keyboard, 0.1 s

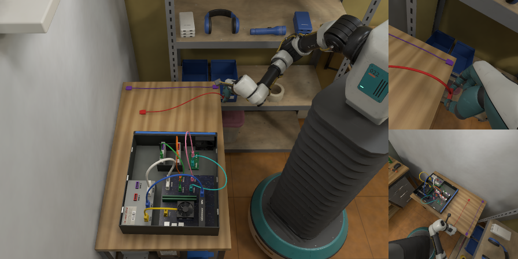R 134 1112 998, -25 97 0, 1 0 100, 8, tips 15 31 124, 15 64 125, 7 45 63, -10 43 56, -22 42 50. Base. Camera 1215, 0 81 59, 100 0 0

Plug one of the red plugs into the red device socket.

> a10 r11 s9 j3 x8
